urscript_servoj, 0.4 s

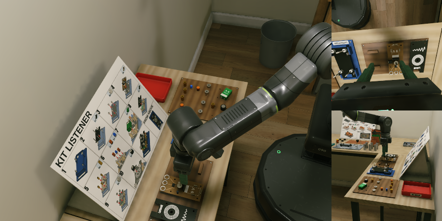R joints 39 50 54 0 76 45, 516 -450 79, 0 0 -100, 99 11 0, 72. Torso joints 369. Camera 978 -239 995, -55 -31 -78, -41 91 -8
servoj([0.6763, 0.8740, 0.9353, -0.0020, 1.3332, 0.7848])
rq_move(89)
set_torso([0.369])

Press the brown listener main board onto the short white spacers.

servoj([0.6552, 0.9456, 0.8067, 0.0001, 1.3845, 0.8055])
